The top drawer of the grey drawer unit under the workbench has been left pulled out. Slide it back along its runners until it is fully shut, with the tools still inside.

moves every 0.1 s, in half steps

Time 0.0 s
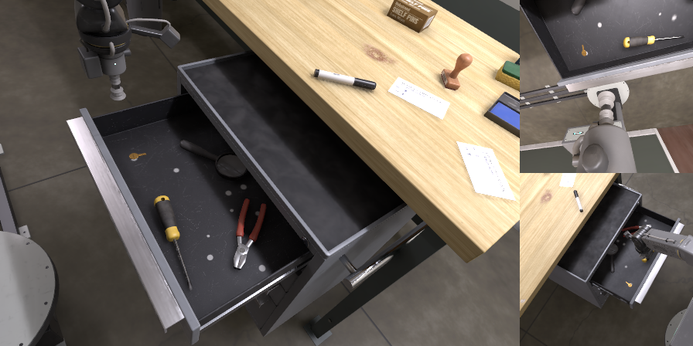C550 R457594361500600500556500417040e389497335

hold
R498506493504502499500
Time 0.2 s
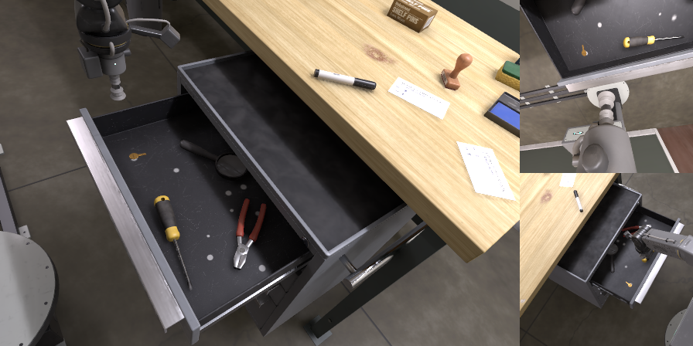C550 R457595361500600500556500417040e389497335

R496516484509506498500
R493530469516512496500
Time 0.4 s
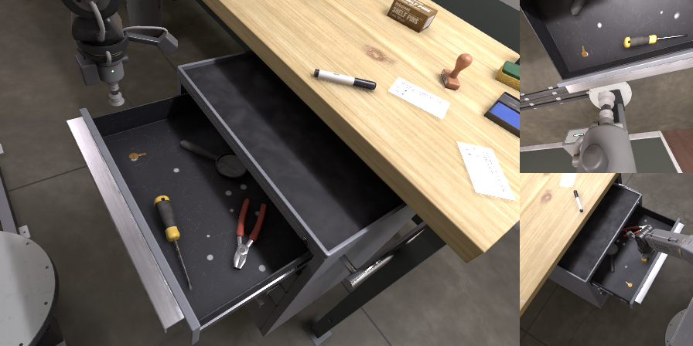C550 R456597358501600505553504416040e389497334

R489544453525518495500
R487550446529522494500
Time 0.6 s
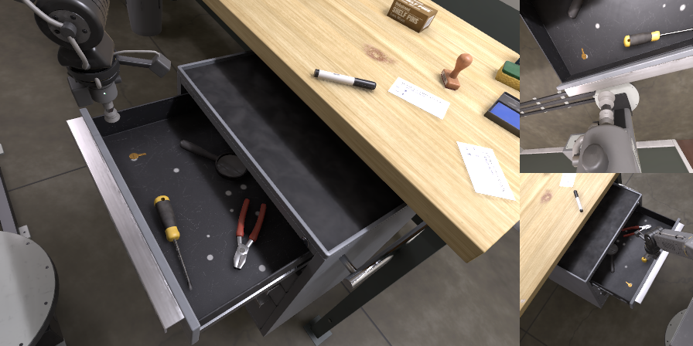C550 R455602353504599515547511412040e389496331

R489552447531522495500
R489552447531520495500
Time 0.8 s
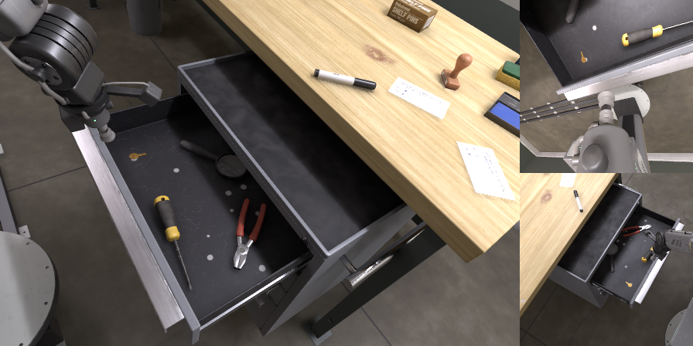C550 R454608347507596526540521411040e390497328

R489550447529522494500
R488550448529522494500
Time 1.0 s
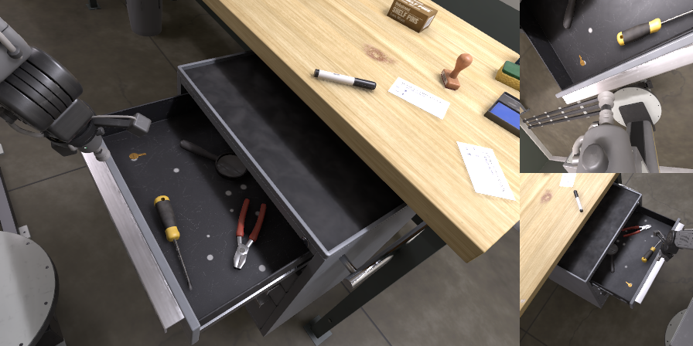C550 R453614341512593535533530410040e393498323

R490548451529520494500
R493548454531520495500
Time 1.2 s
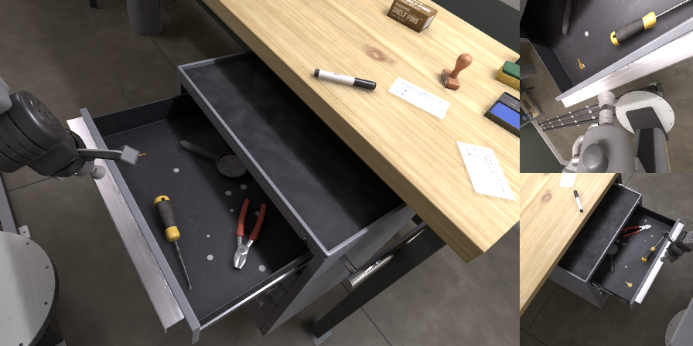C550 R451619335517588545526540412040e397500316

R495546455531522493500
R494546457530522492500
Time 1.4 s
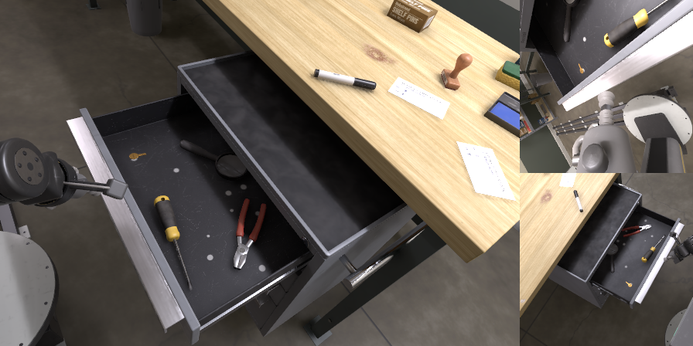C550 R451624330524581553520549415040e401504308

R496544459529520494500
R499542460529520494500
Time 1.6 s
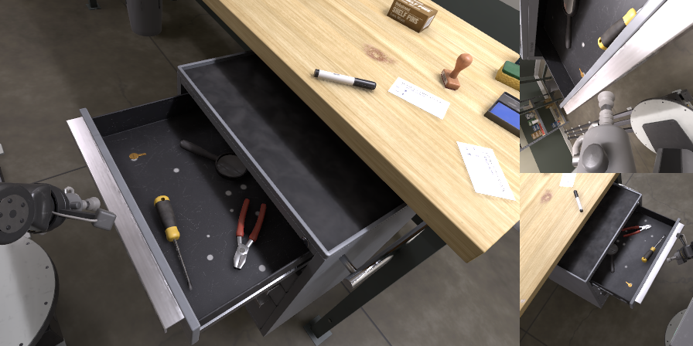C550 R451629326529575560515558420040e405509299

R501542463529522494500
R502540467531522495500
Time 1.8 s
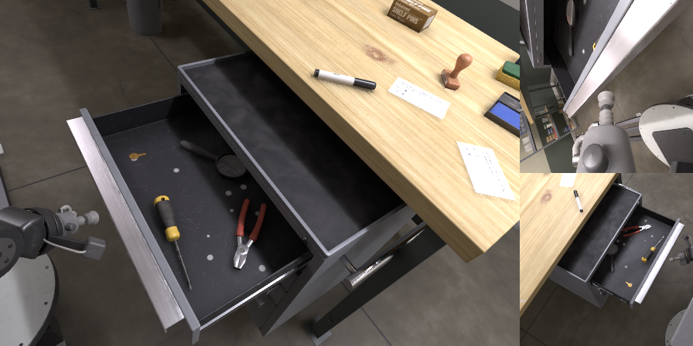C550 R451634322536567565509567426040e408515291

R503538470531522493500
R504536472530522492500
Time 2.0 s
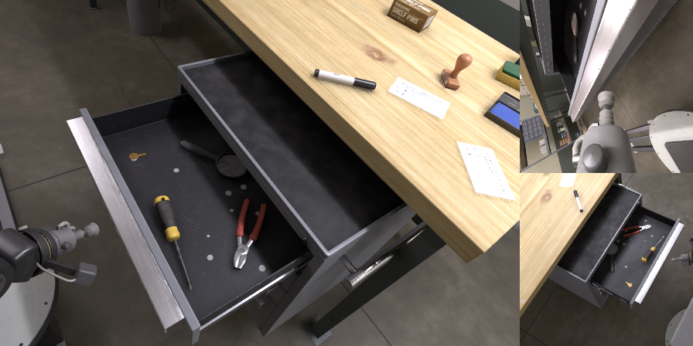C550 R451638319544558569505575434040e411522282

R507534475529520494500
R511532478529520494500
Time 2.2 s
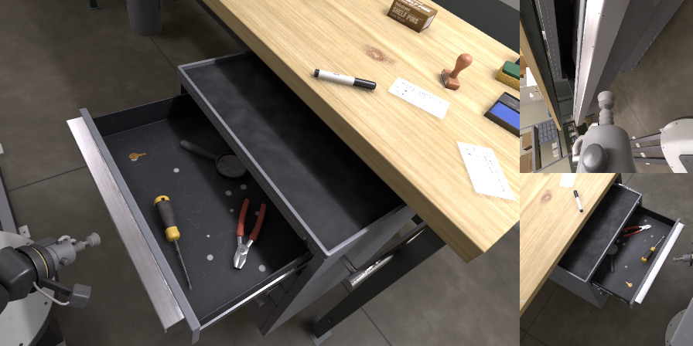C550 R452642316550549571502582442040e412530275

R512530483529522494500
R516528488531522495500
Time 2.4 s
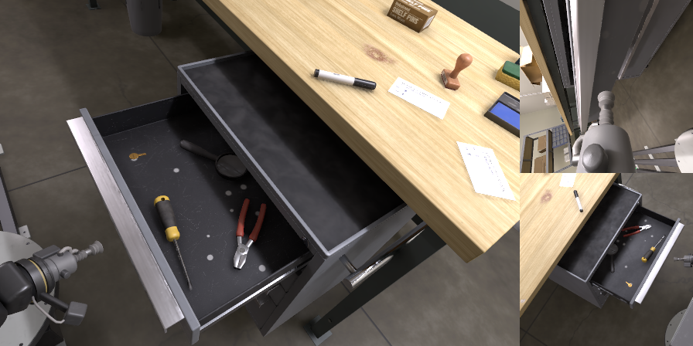C550 R453645314557539572500588452040e412538269

R519526491531522495500
R522522496529522494500
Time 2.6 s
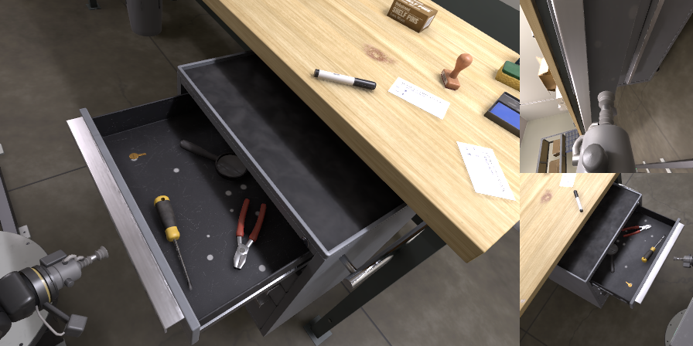C550 R456648313564530571498593463040e412546265

R525518501529522494500
R528516504529520494500
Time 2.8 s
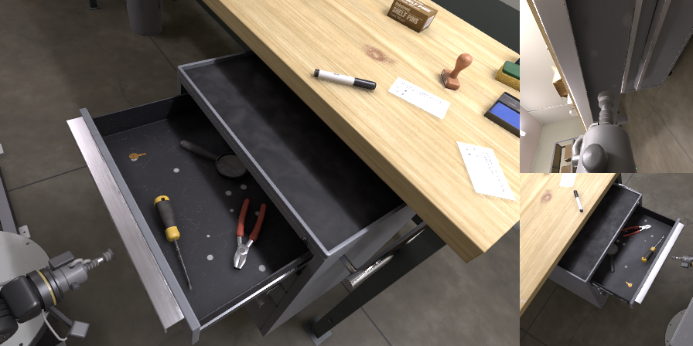C550 R458649314569523569498596471040e412554261

R533512510529520494500
R533510514528522496500
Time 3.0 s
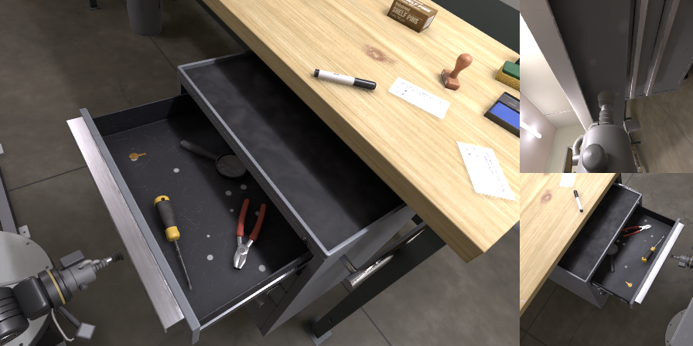C550 R463651315576512564498599485040e412561259

R535508517526520495500
R530504517522516496500
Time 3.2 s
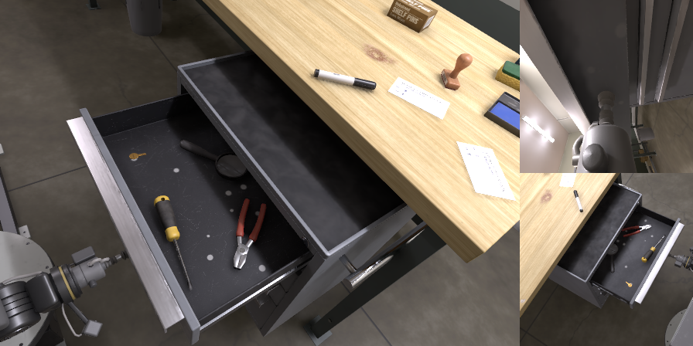C550 R466652317580504559499600495040e412567258

R521502515516512496500
R512500508509506498500
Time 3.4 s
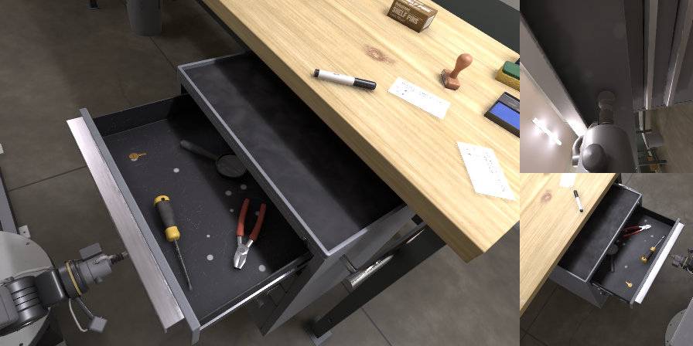C550 R468652318583500556500600500040e412572258

hold
hold
R499500502
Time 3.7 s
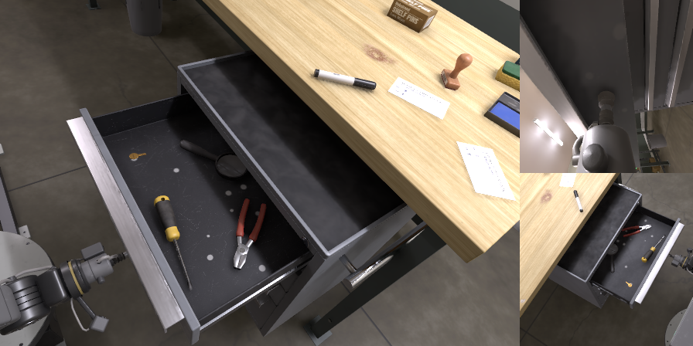C550 R469652318583500556500600500040e412572258

R505500506
R512500510
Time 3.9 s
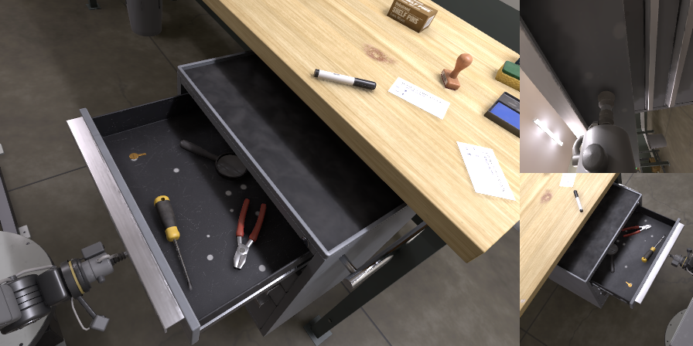C550 R469652319583500556500600500040e412572259

R517500512
R523500515
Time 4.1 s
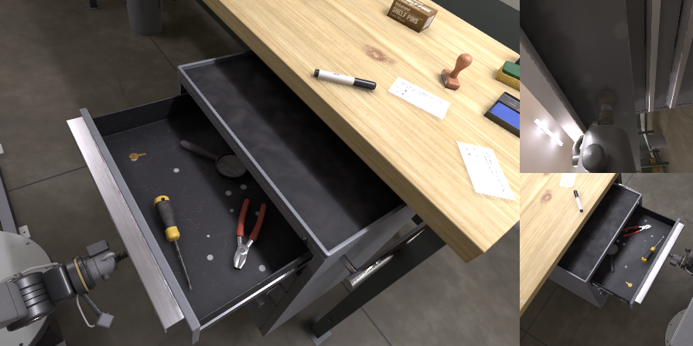C550 R470652320583500556500600500040e414573259

R530500519
R540500527
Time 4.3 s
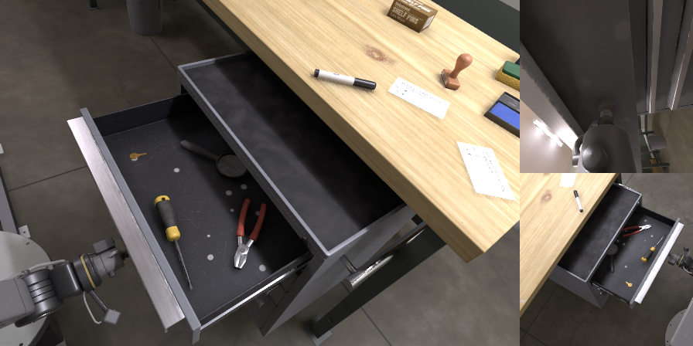C550 R473652322583500556500600500040e415573261

R552500535
R561500541
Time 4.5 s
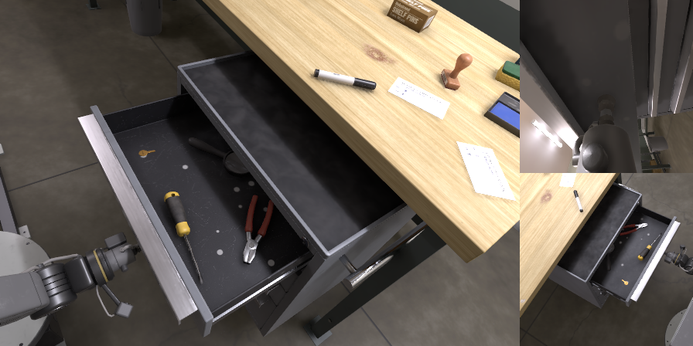C550 R477652325583500556500600500040e418574263

R569500548e529520530
R576500552
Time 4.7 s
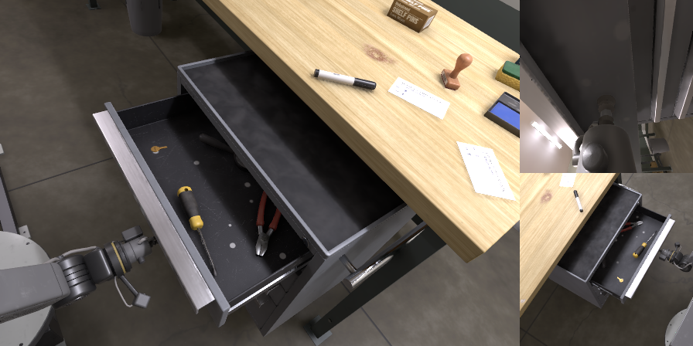C550 R486652330583500556500600500040e421576266

R578500553
R578500555
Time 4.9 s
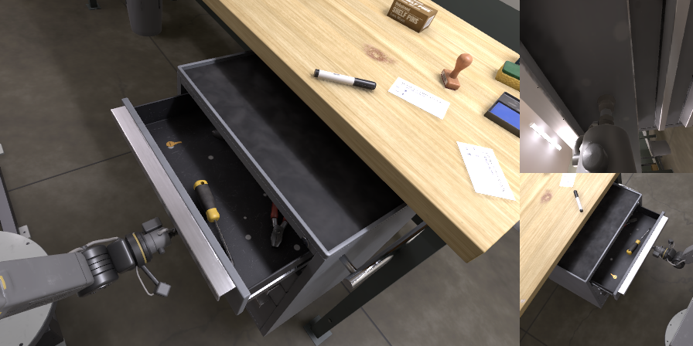C550 R494652336583500556500600500040e425578271

R578500555
R578498555
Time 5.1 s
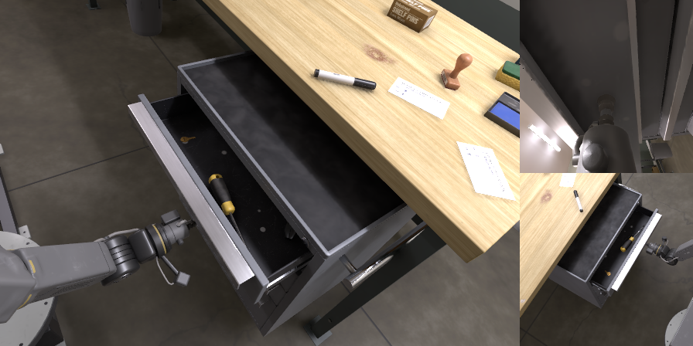C550 R500652340583500556500600500040e429580276

R571498549
R562498544
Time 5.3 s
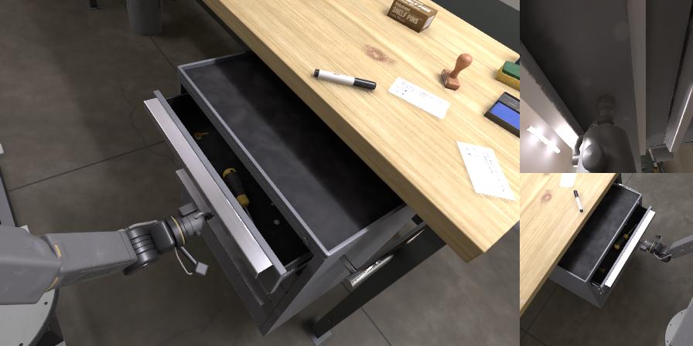C550 R510652347583500556500600500040e432582282

R552498536
R543500530
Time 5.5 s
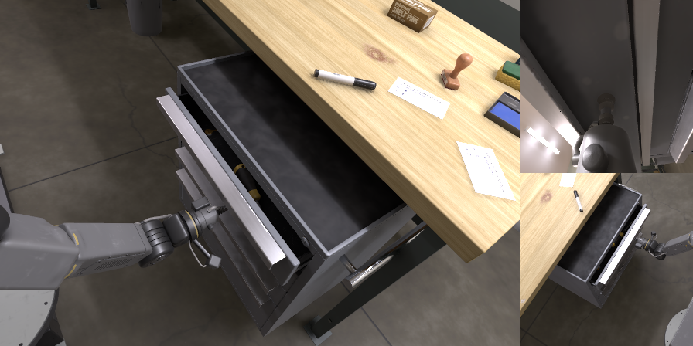C550 R516652351583500556500600500040e434584286

R535500523
R528500519
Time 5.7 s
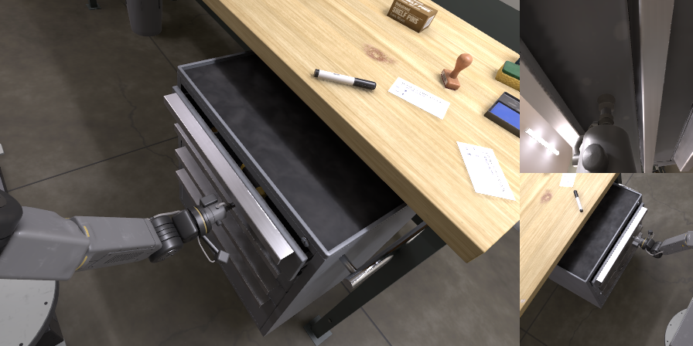C550 R519652353583500556500600500040e436585289

R523500515
R519500514
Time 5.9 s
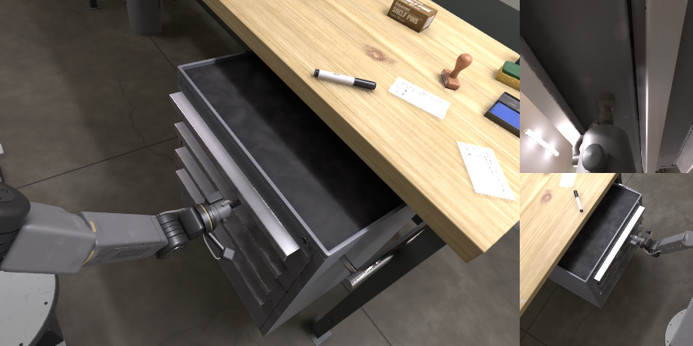C550 R521652355583500556500600500040e436586291

R514500510
R508500507
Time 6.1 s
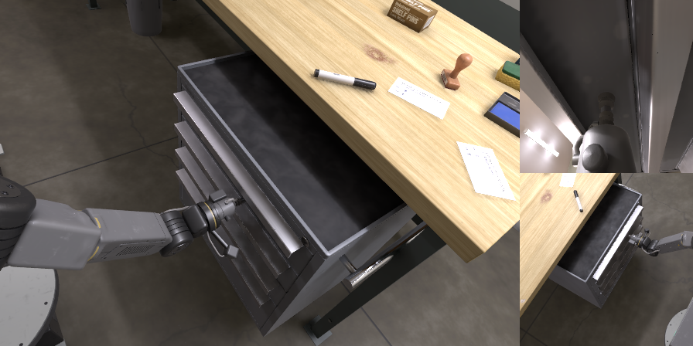C550 R524652356583500556500600500040e437586293

R507500504
hold
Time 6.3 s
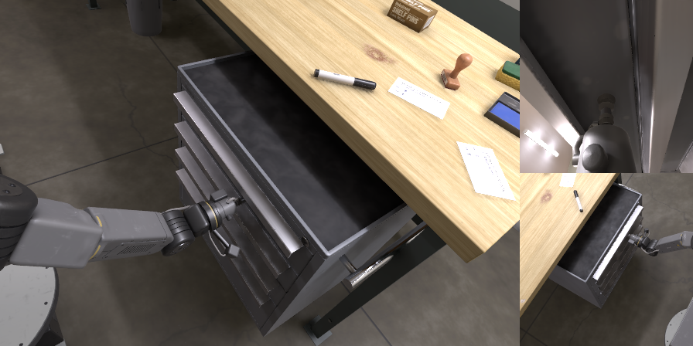C550 R524652357583500556500600500040e437586293

hold
R490500493e494502486
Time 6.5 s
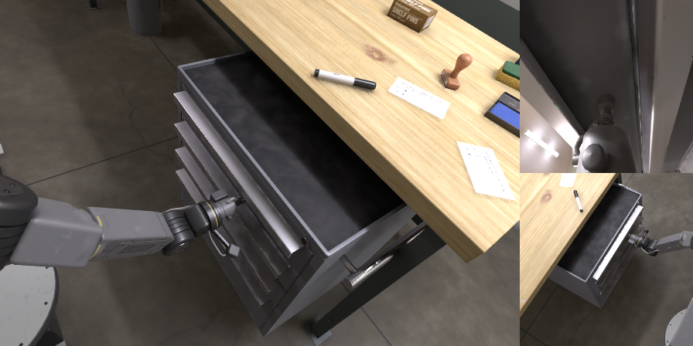C550 R524652357583500556500600500040e437586293

R475500484
R457500470
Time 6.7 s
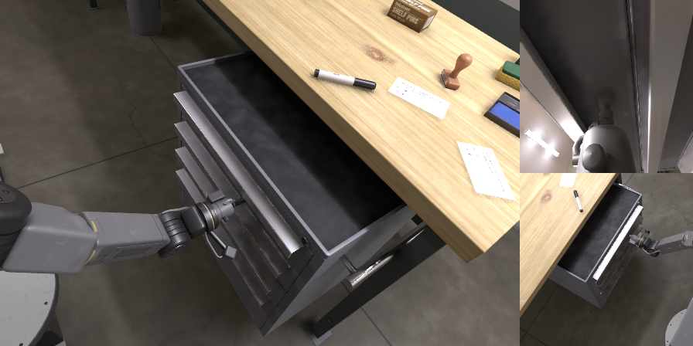C550 R522652355583500556500600500040e436586290

R441502459
R431500450
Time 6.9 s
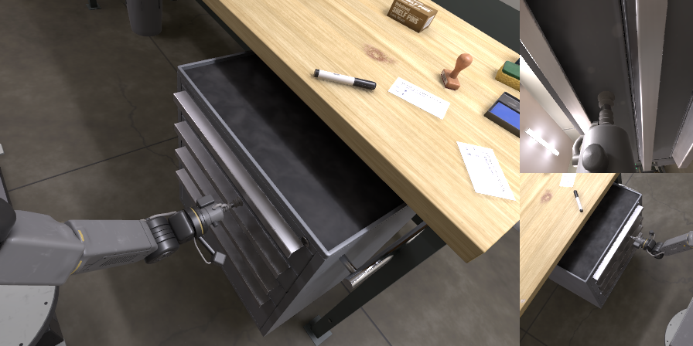C550 R515652350583500556499600500040e434584285

R431498452
R441500461
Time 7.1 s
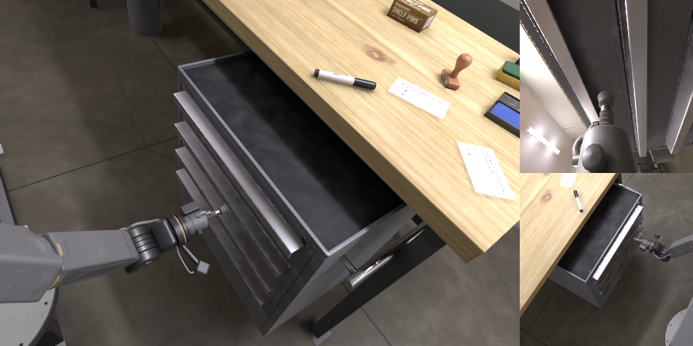C550 R507652345583500556499600500040e431581280

R458500473
R479502485
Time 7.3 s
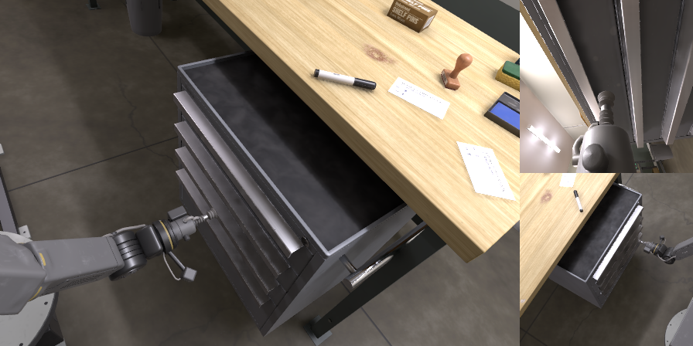C550 R502652342583500556499600500040e429580276

R495500496
R500500500
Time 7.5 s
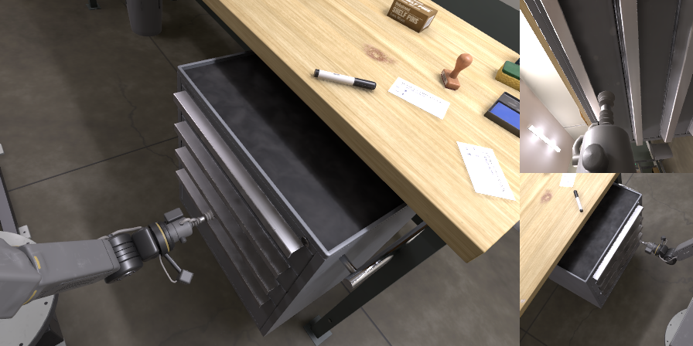C550 R502652341583500556500600500040e429580276

hold
hold
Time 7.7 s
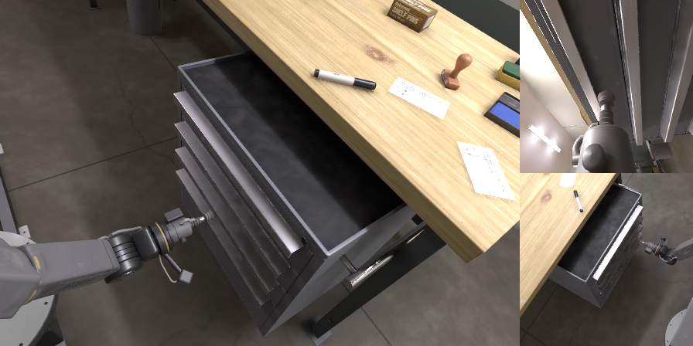C550 R502652341583500556500600500040e429580276

hold
hold
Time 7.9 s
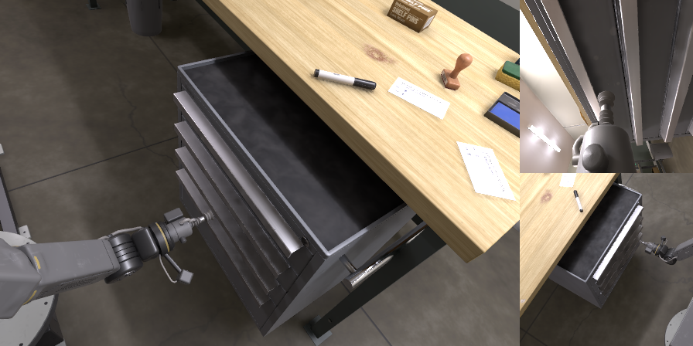C550 R502652341583500556500600500040e429580276

hold
hold
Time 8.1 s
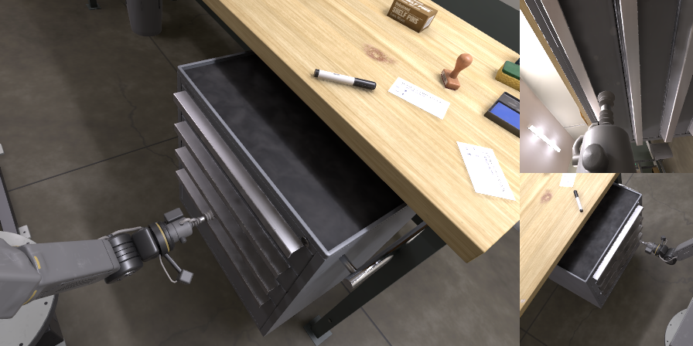C550 R502652341583500556500600500040e429580276

done
